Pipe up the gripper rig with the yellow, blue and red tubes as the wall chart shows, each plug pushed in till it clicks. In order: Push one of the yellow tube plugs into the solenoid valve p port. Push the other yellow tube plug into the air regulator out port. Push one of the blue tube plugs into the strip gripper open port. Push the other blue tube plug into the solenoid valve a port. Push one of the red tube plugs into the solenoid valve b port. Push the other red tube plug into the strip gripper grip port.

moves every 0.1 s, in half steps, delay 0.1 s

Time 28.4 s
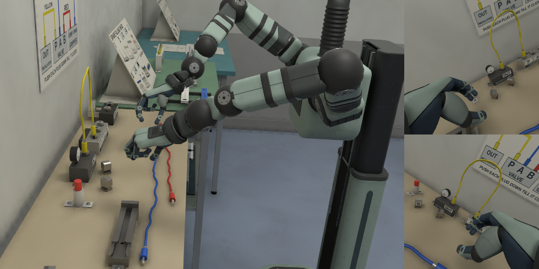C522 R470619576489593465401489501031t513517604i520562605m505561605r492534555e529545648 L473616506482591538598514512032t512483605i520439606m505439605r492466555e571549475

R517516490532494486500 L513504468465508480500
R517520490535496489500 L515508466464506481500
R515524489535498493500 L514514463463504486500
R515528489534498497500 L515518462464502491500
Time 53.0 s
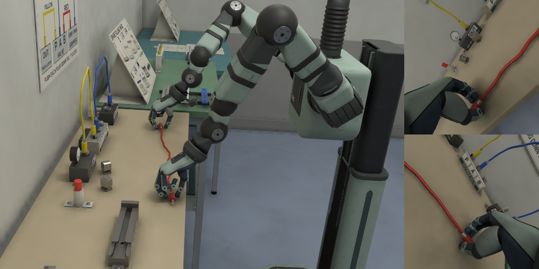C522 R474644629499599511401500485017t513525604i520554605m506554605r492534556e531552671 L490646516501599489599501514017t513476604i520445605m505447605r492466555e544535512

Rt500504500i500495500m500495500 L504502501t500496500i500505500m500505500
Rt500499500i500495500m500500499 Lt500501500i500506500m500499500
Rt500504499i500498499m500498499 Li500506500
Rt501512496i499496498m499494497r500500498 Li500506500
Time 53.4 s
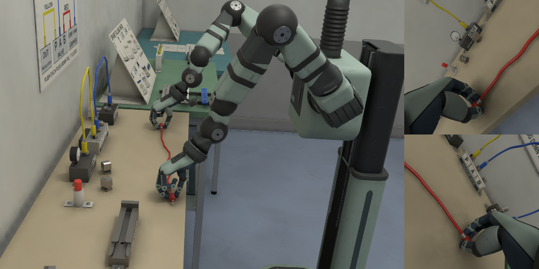C522 R474644629499599511401500485011t513526605i520549606m506551606r492534556e531552671 L490646516501599489599501514012t513474605i520450606m505450606r492466555e544535512

Rt502519493i499494497m499492496 Li500507500
Rt501514495i499495498m499494497r500500497 Lt500492498i499504498m500504498
Ri499494498m500493498 Lt501484495i498506497m500507497r500500497
Rt501513496m500493497r500500498 Lt502478493i498508496m500509496
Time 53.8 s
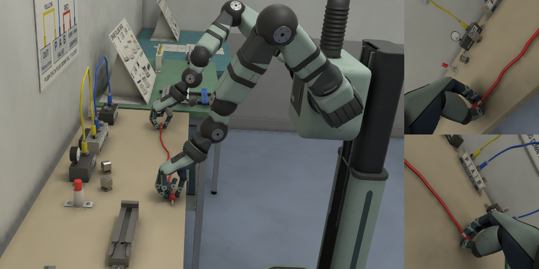C522 R474645629499599511401500485008t513528604i520549605m505550605r492534554e531552671 L490646516501599489599501514011t512476605i520455606m505449605r492466555e544535512

Rm500492497r500500498 Lt503481493i498509496
Rr500500498 Li498510496m499508497r500500498
Rt501514495r500500498 Lt502481494m499509497r500500498
Rt501515495i498493498r500500498 Lr500500498
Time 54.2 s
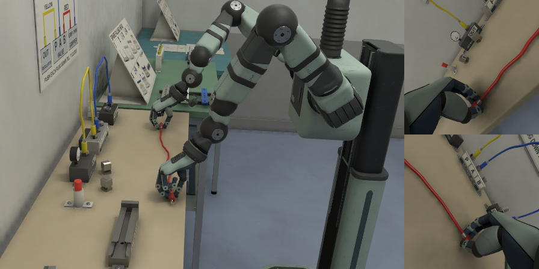C522 R474644629499599511401500485008t513528604i520549605m505550605r492534551e531552671 L490646516501599489599501514008t513473604i520454606m506450605r492466552e544535512

Rr500500498
R501496498i498493497m499492496r500501498 L504500501t502480493i497511496m499510496r500500498
R501482498t501516494i499492497m499491496 L503484500
R502462501499500502500 L503464500503500500500
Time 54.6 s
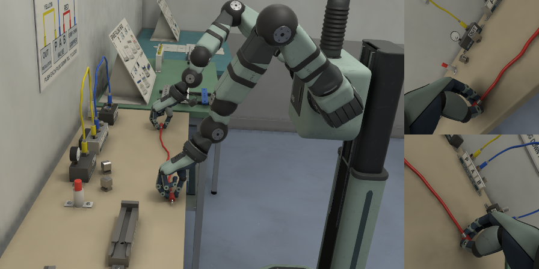C522 R474644629499599511401500485008t513528604i519549605m505550605r492534548e532551671 L490645516501599489599500514008t512473605i520454606m505451605r492466550e545534512

R502438504490500500500r500501499 L504438501509500501500t502482494m499509496r500499498
R504424508481500499500t501517494 L506426505518500503500t502485495i499509497m500508497
R503430512472500497500i498492497 L505430511526500504500
R501446516465500497500m500491496r500501500 L501444516534500505500r500499499
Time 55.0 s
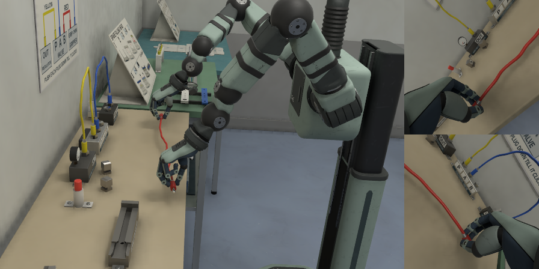C522 R474631630499600501401499485008t513528604i520549605m505550605r492535547e540546679 L490633517500600498599500515008t513473605i520454606m505451605r492465548e557527506

R496460519464500496500t502519493i498491497m500490496 L498458520536500504500
R495466521464500496500 L492464524538500505500
R494468523462502498500 L489468532540500506500
R494470523461502499500 L489470536539500508500
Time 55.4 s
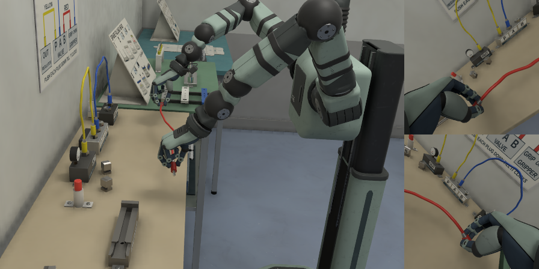C522 R473623632502598479401498485008t513529604i519549605m505550605r492536547e546550690 L489625521497598522599500515008t513473605i520454606m506451606r492464547e564528498

R492474524460504504500 L485474541536498511500
R492478524463506508500 L483478544535494513500
R490482525466510510500 L482482546534492515500
R489486522466512513500 L480484545532490518500
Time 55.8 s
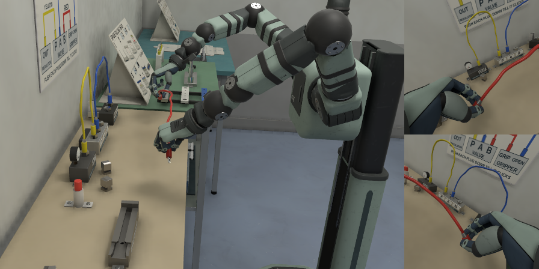C522 R471617636499588452401493489008t513529604i519549605m505550605r492536547e553558700 L486620531489588547598503517008t513473605i520454606m506451606r492464547e566534490

R490488520466516513500 L479488546529488518500
R490490520466516513500 L478490548530486517500
R489492519467516511500 L477492550530486517500
R486494519467518511500 L477494552532486518500
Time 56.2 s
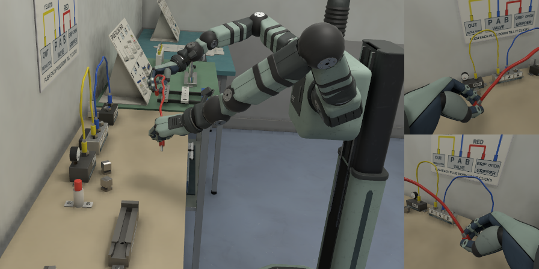C522 R468614640486573433401483502008t513529604i519549605m505550605r492536547e559567707 L480616541475573563596510527008t513473605i520454606m506451606r492464547e562540486

R486496517469520509500 L475494556531486515500
R487498515467520508500 L474496557531484515500t501483494i498510496
R489498509468520507500 L474498560529484514500t501484495
R489500509468520507500 L474500563531484512500t501483494
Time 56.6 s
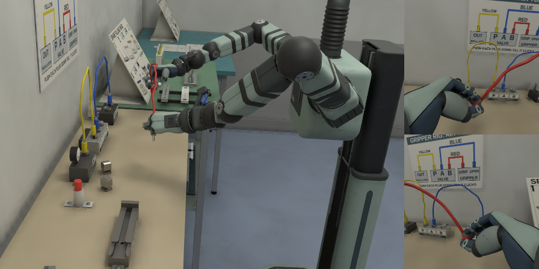C522 R464613644472554421404479520008t513529604i519549605m505550605r492536547e562574710 L474615553460554574591513540008t513473605i521454606m506451606r492464547e551548488

R488500503468520507500 L472500566532482511500
R487500501468522504500 L474500567532482511500
R487500493469522502500 L474500567530482509500t502482494m499509496
R489502492469522502500 L474502570530482509500e440554563
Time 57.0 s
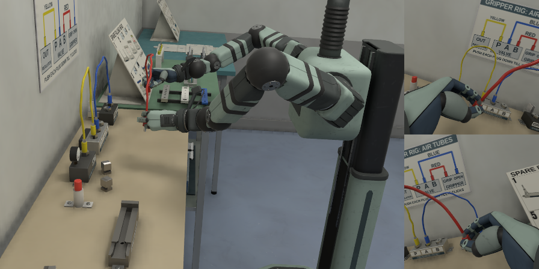C522 R460612645458534416409483538008t513529604i519549605m505550605r492536547e560578710 L467614568447533578584510553008t512473605i521455606m506451606r492464547e537556497

R487502491472524502500 L473502575529480508500e446562562
R484502491476528500500 L469502577525478506500e454576561
R477500494483532500500e464514479 L462500576518474506500e459594557
R469498495490536500500e455512473 L451500571510470503500e465606559
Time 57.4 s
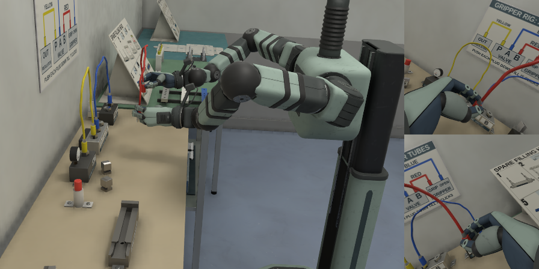C522 R457613644443516419418493557008t513529604i519549606m505550605r492536547e555581707 L461614583434515574575502566008t512473605i521455606m506451606r492464547e526569509

R456498493497538500500 L440500563504468501500
R445498487500538500500 L434496554502468501500t502480493i497510496m498510496
R441498480500538500500 L434498544500468500500t502478492i496511496m498511495
R442498475501538498500 L437498533500470500500
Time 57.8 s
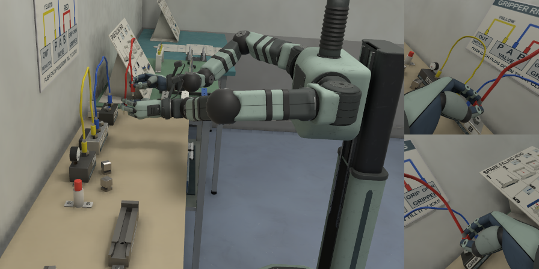C522 R446613643424513437436496577008t513529604i519549606m505549605r492536547e544583700 L448615597419510558558499582008t512473605i521455606m506451606r492464547e520588524

R443496474503534500500 L441496524500472500500
R443496476502528501500 L444494516500478500500i498512495
R452496485500516500500 L451494509500488500500
R463498493500506500500 L463494503499496502500
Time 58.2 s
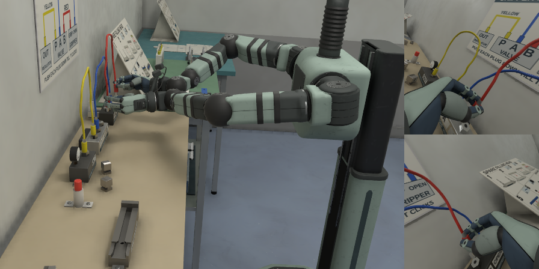C522 R433613639411513457456496590008t513529604i519549606m505549605r492536547e532585686 L434615602409511540540499592007t512473605i520454606m505452606r492464547e520596543

R481498499 L481494499
R495496496
hold
hold
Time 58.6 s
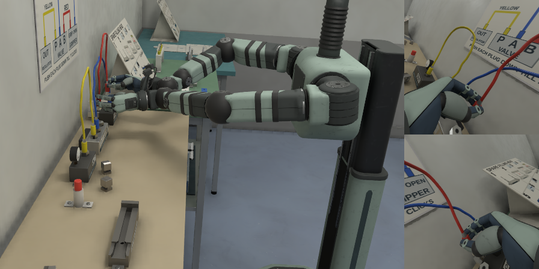C522 R428613638410513459458496591008t513529604i519549606m505549605r492536547e529587683 L428615603408511538538500592007t512473605i521455606m505452606r492464547e521596549

hold
hold
L502496497
R504498495
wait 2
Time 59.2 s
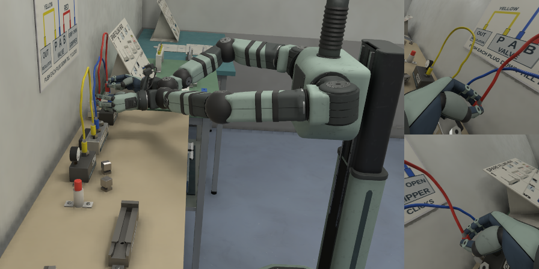C522 R428613638410513459458496591008t513529604i519549606m505549605r492536547e529587683 L428615603408511538539500592007t512473605i521455606m505452606r492464547e521596549

R503498500
hold
R503504500503500500500 L505502496501498498500
R502514497506500502500 L505512496501500496500
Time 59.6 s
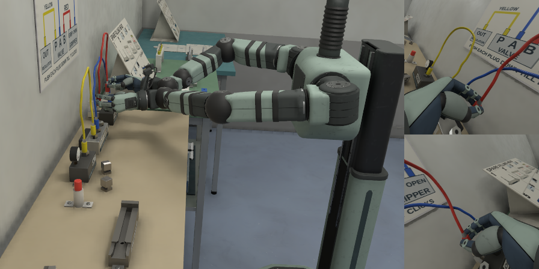C522 R428613638410513459458496591008t513529604i519549606m505549605r492536547e529587683 L428615603408511538539500592007t512473605i521455606m505452606r492464547e521596549

R501524496509500504500 L505524496500500493500
R500530497512500504500 L505530496500500490500
R501528498510500503500 L505528496500500493500
R504524498 L504522498
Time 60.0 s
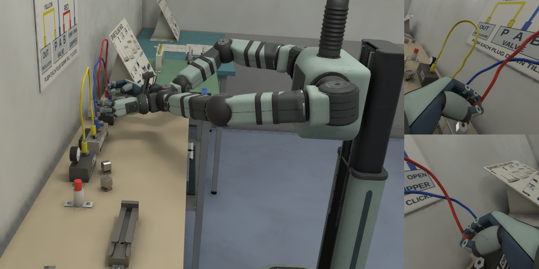C522 R427619638409515460458489590008t513529604i519549606m505549605r492536547e528587680 L429620603409516538538497592007t512473605i521455606m505452606r492464547e521598549

R504516498502500501500t500518493i499491496 L504514498
hold
hold
Rt502519493
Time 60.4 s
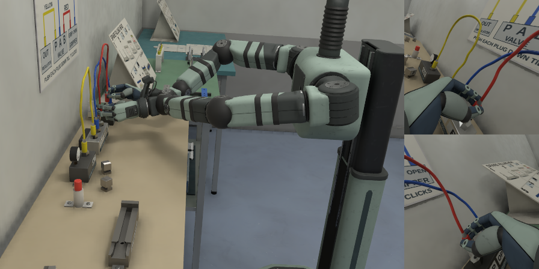C522 R427622638409514460458488590008t513529604i520549605m505549605r492536547e527588678 L429623603409516538538497592007t512473605i521455606m505452606r492464547e521600549

hold
R503498500
L502500497500500497500
R502500497501500498500 L501502498501500496500
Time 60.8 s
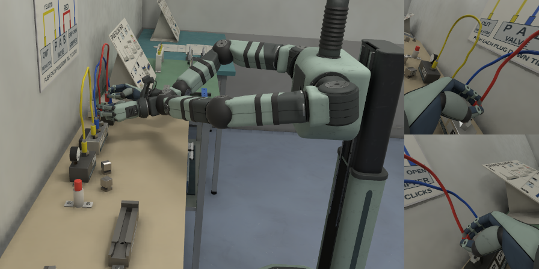C522 R427622638409514460458488590008t513529604i520549605m505549605r492536547e527588678 L429623603409517538538497592007t512473605i521455606m505452606r492464547e521600549

R504500495501500496500 L501502498502500497500
R502502497 L503502500
R501504498 L504504498
R502508497 L504508498
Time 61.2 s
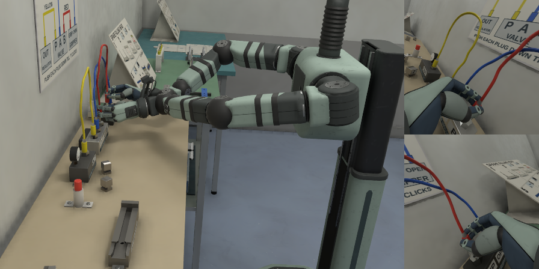C522 R427622638410516460458488590008t513529604i520549605m505549605r492536547e527588678 L429624603409518538538495592007t512473605i521455606m505452606r492464547e521600549

R504508498 L502508497
hold
L504500498
R502498497
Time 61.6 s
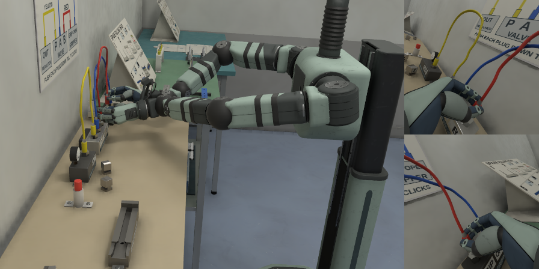C522 R427624638410516460458488590008t513529604i520549605m505550606r492536547e527589678 L429625603409518538538495592007t512473605i521455606m505452606r492464547e522601550

hold
hold
hold
hold
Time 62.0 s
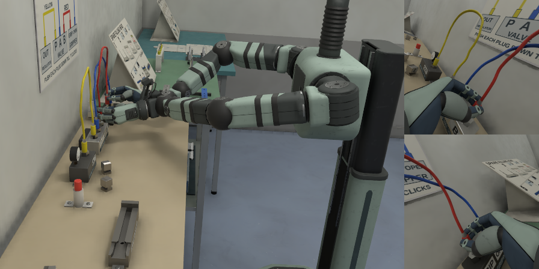C522 R427624637410516460458488590008t513529604i520549605m505550606r492536547e527589678 L429625603409518538538495592007t512473605i521455606m505452606r492464547e522601550

L502500497
hold
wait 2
R501506498t502520492i498490496m499489495 L504506498t503476491i496512495m500511495
R501514498 L504512498
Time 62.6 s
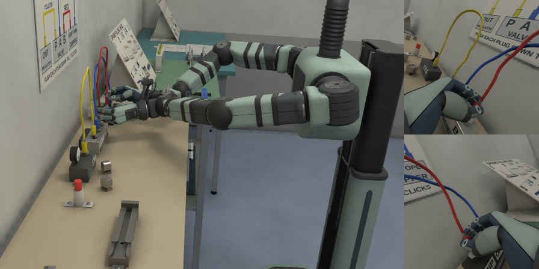C522 R427624637410516460458488590008t513529604i520549605m505550606r492536547e527589678 L429625603409518538538495592007t512473605i522455606m505452606r492464547e522601550

R502520497501500498500i498489496 L503520500498500499500
R502528497502500497500t501520492 L501526498i495512495m498512494
R501530496502500497500 L498528499498500496500
R501536496504500495500 L500534500
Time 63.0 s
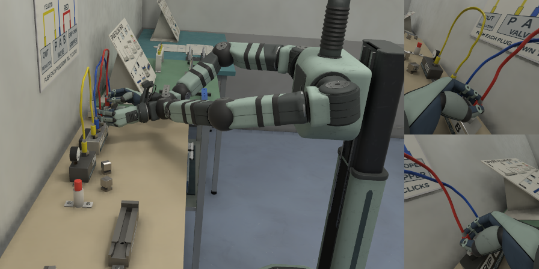C522 R427626638409516461459488590008t514529604i520549605m505550606r492536547e526590677 L429628603409518538538496592007t514473605i522455606m507451606r492464547e522602551

R501536496 L499534502497500493500
R498532496502498494500
R500516497 L500516500498502496500
R500506497500498497500 L500504500498502499500
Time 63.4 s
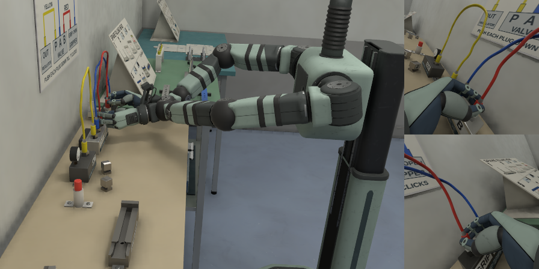C522 R428628637409516461459488590007t516530604i521550606m505550606r492536547e526592675 L429629603409519537537495593007t516473605i522454606m506451606r492464547e523603553

R501498498 L500496500500502500500
R501492498500500500500e501502506 L501490498502500501500
L501494498
R503498500 L503498500
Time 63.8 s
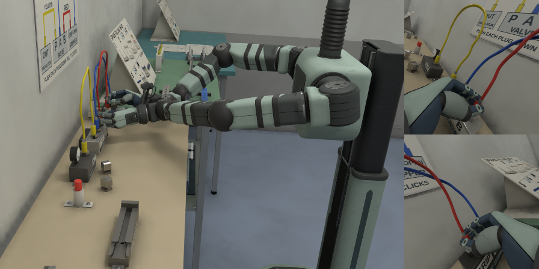C522 R427627638410517460458488590007t514529604i520549606m504550606r492536547e526591677 L429629603409518538538496592007t514473605i522454606m506451606r492464547e522603551

L504498498t501478492m498511495
Lt501480493i496512496m499510496
Rt502520492i498490496 Lt500482494i496511496m499509496
hold
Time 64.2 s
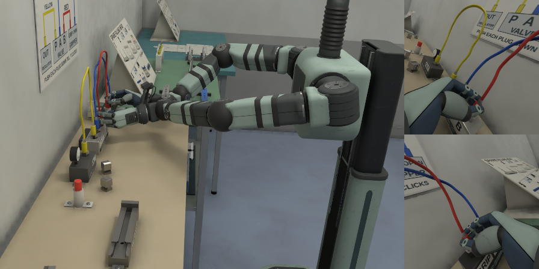C522 R427627638410516461458488590007t514529604i520549605m504549606r492536547e526591677 L429629603409518538538495593007t514473605i521454606m505451606r492464547e522603551

R502500497t501516494i499492497m500492496 Lm499510496
Rt500505498i500497499m500497499 Lt501486496i499506498m500506497r500500502
Rt500499500i499500500m500501500 Lt500496498i500495500m500498499r500502505
Ri499501500 Lt500503499i500495498m500493499r500501506
Rm500501500 Lt499504499i500490499m500493499
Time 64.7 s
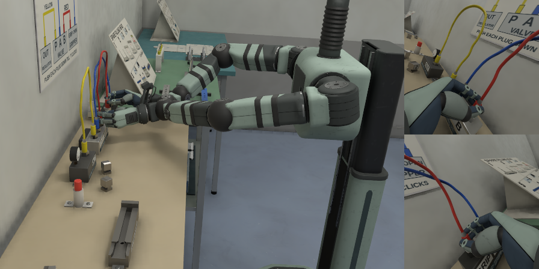C522 R427627638410516461459488590011t515527604i520551606m504551606r492536547e526591677 L429629603409518538538495592011t513474605i520451606m505448605r492466551e522603551

Rt500499500i500501500m500501500 Lt499504500i500490499r500501504
R501498498t500497500i500503500m500503500 L501498496500500500500i499493499m500496500r500501503
Rt499495500i500506500m500505500r500499502 Li499499500m500496501
Ri500505499m501505499r500498505
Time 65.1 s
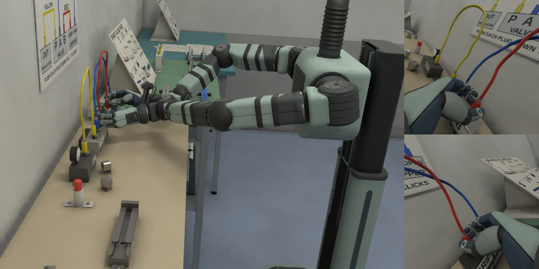C522 R427627637410517460458488590016t514525604i520554606m504553606r492536548e526591677 L429629603409518538538495592021t512478605i520442605m505446604r492466555e522603551

Rt499498500i500502499r500498506
R504496501t499500500m501504500 L503498492t500499500i500501500m500496501
R519494508i500499500m501505501r500500503 L518496488
R537490514r500500502 L537490482
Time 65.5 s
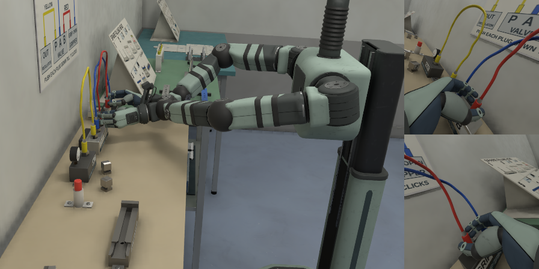C522 R428627637410516461459488590020t513523604i520556605m505555605r492534553e526591677 L430629603409518538538495592021t512477605i520444605m505444605r492466555e522603551

R555488513502498497500m500501500 L555486485498502499500m501498501
R566484508503496492500t499497500i500503500m500501500 L565486488495504494500t500502500i500498500m500499500
R568480512506494482500t499494500i500506500m500504500 L568482487491510486500t500506500i500495500m500497500
R564476517507490473500t500491500i500509500m500507500 L566478484486514478500t500509500i500492500m500494499
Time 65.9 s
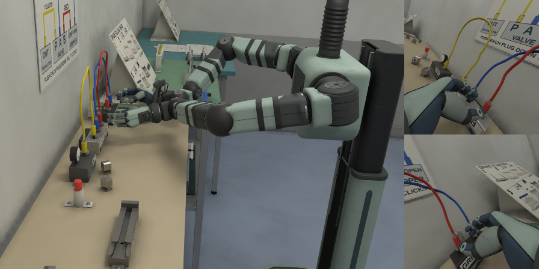C522 R439625640411521459456488589024t513522604i520557605m506558605r492534555e530586684 L441627600411523539540497592023t512478605i520443605m505441606r492466555e521602540

R560470519508488471500t500489500i500510500m500510500 L562472478483516476500t500511500i500490500m500491500
R556466521508486471500t500489500i500511500m500511500 L558468478483516476500t500511500i500489500m500490500
R551466522510488473500t500488500i500511500m500511500 L553466474484516478500t500512500i500489500m500489500
R548466525511488471500t500489500i500510500m500510500 L550466472484516478500t500511500i500489500m500489500
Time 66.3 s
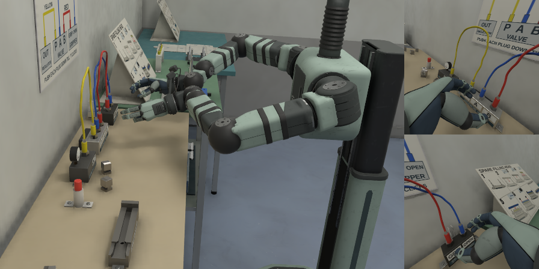C522 R453619646422543454446493584052t512507605i520572605m506572605r492534555e546585701 L455620595423544546551500586051t512492605i520429605m505429606r492466555e524611525

R546466526511490471500 L546466474484514478500
R541466525509492474500 L540468475487512481500
R534472522507494480500 L532472479491510486500
R527478517506494485500i500501500 L527476480493506490500
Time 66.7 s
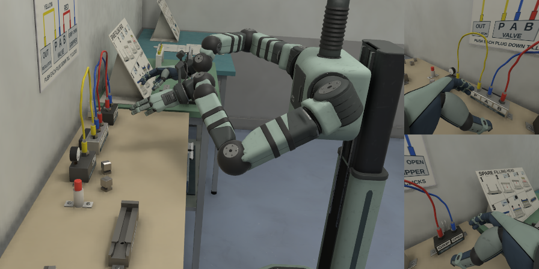C522 R461613650433557452440498580065t512500605i520578605m506578605r492534555e550581704 L463615591434558547558500581065t512499605i520422605m505422606r492466555e530623527

R517486510 L518484486495504494500e509514509
R509492501
R504498498501500498500
hold
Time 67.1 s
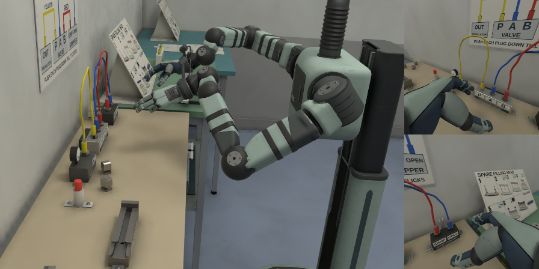C522 R464611652437561452439499579066t512500605i520579605m506578605r492534555e552578705 L466613589437562547560500580066t512500605i520421605m505421606r492466555e533627529

R501498498 L503498500
hold
hold
hold
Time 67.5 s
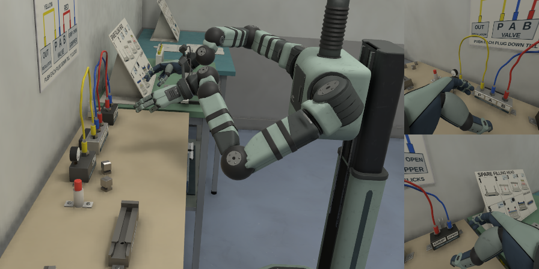C522 R464611653438562452439500579066t512500605i520579605m506578605r492534555e552578705 L466613589437562547560500580066t512500605i520421605m505421606r492466555e532627529

hold
hold
hold
hold
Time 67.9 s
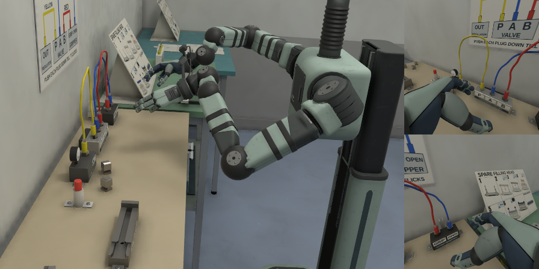C522 R464611653438562452439500579066t512500605i520579605m506578605r492534555e552578705 L466613589437562547560500580066t512500605i520421605m505421606r492466555e532627529

hold
hold
hold
hold
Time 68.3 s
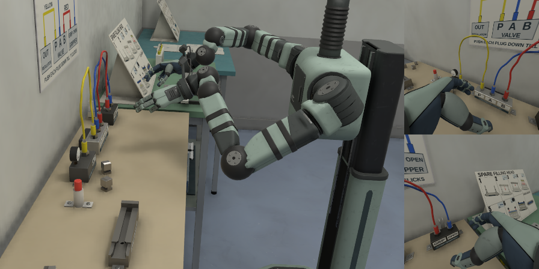C522 R464611653438562452439500579066t512500605i520579605m506578605r492534555e552578705 L466613589437562547560500580066t512500605i520421605m505421606r492466555e532627529

done
